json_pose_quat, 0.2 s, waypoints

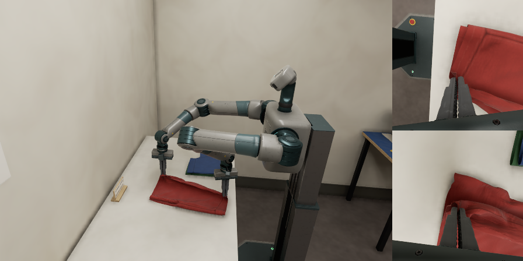R 706 -156 885, -1 1 -100, -100 4 1, 4. L 309 -26 863, -3 0 -100, 97 24 -3, 4. Base. Camera 374 1262 1869, 8 -90 -42, -99 -10 3
{"right": {"position": [0.706, -0.156, 0.885], "rotation": [0.000, -0.694, 0.720, 0.005], "gripper": 0.004}, "left": {"position": [0.309, -0.026, 0.863], "rotation": [0.013, -0.617, -0.787, 0.007], "gripper": 0.004}, "base": [0.000, 0.000, 0.000]}

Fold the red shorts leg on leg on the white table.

{"right": {"position": [0.704, -0.178, 0.869], "rotation": [-0.001, -0.678, 0.735, 0.004], "gripper": 0.001}, "left": {"position": [0.307, -0.041, 0.853], "rotation": [0.007, -0.662, -0.749, 0.001], "gripper": 0.000}}
